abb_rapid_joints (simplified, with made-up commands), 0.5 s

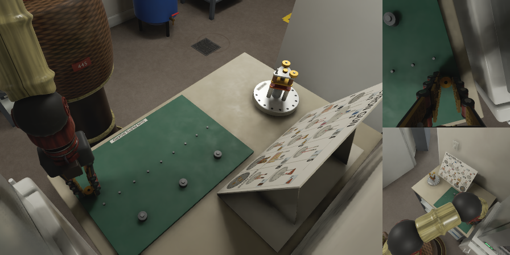R joints 21 34 41 83 1 22 -7, 542 -198 36, 0 1 -100, -25 -97 0, 22. Torso joints 411. Base. Camera 935 -236 666, -45 44 -78, 68 73 2
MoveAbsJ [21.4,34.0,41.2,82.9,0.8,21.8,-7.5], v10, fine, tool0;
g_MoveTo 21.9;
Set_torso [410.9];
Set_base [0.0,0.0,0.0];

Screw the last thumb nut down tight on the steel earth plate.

MoveAbsJ [17.8,29.0,40.7,86.5,0.7,23.8,-10.3], v150, fine, tool0;
g_MoveTo 0.0;
Set_base [0.2,0.0,0.0];
